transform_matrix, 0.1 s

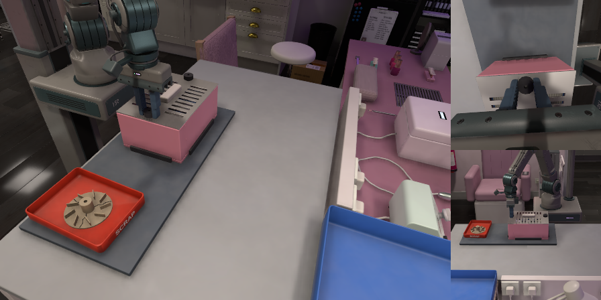R 444 -262 1001, 0 0 -100, -100 -1 0, 25. Base. Camera 803 -760 1399, -24 72 -65, 94 35 5
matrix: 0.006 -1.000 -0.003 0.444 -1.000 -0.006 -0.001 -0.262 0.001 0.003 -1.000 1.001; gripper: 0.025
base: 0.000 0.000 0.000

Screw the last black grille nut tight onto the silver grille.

matrix: -0.457 -0.890 -0.003 0.444 -0.890 0.457 0.001 -0.262 0.001 0.003 -1.000 1.002; gripper: 0.000
